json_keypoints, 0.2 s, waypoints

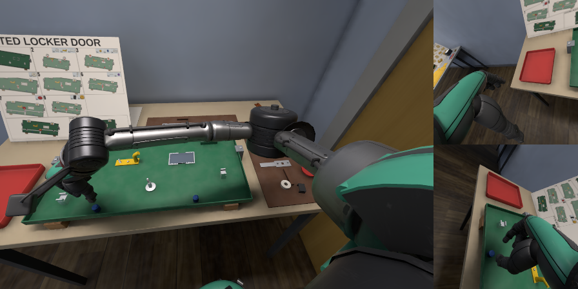R 447 110 105, 0 2 -100, 73 68 1, 14, tips 15 26 124, 15 67 125, 7 43 73, -10 39 64, -21 39 57. L 399 399 260, 1 -1 -100, -94 -34 -1, 96, tips 15 12 123, 21 -106 124, 4 -106 125, -13 -107 122, -28 -104 102. Base. Head -30 40. Camera 118 -42 498, 60 -38 -70, -49 -87 5
{"right": {"points": [447.3, 107.9, 224.5, 434.4, 98.6, 104.3, 459.6, 122.0, 104.7], "thumb": [15.3, 25.9, 124.1], "index": [15.3, 67.5, 125.4], "middle": [6.6, 43.0, 72.8], "ring": [-9.7, 39.1, 63.8], "little": [-20.9, 38.7, 57.3]}, "left": {"points": [397.9, 399.7, 379.8, 344.4, 379.1, 259.5, 453.3, 418.9, 260.2], "thumb": [15.1, 12.0, 123.1], "index": [21.1, -105.7, 124.2], "middle": [4.0, -106.2, 125.3], "ring": [-12.5, -106.9, 121.5], "little": [-28.1, -104.4, 102.2]}, "base": [0.0, 0.0, 0.000], "head": [-0.518, 0.692]}

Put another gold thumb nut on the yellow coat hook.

{"right": {"points": [447.6, 107.8, 224.1, 434.8, 98.7, 103.9, 459.7, 121.8, 104.3], "thumb": [15.4, 25.2, 124.1], "index": [15.3, 67.2, 125.3], "middle": [6.5, 43.1, 74.0], "ring": [-9.7, 40.2, 65.8], "little": [-20.9, 38.8, 59.3]}, "left": {"points": [397.7, 399.5, 379.9, 344.3, 379.0, 259.6, 453.2, 418.7, 260.3]}, "base": [-0.1, 0.0, 0.000], "head": [-0.517, 0.691]}
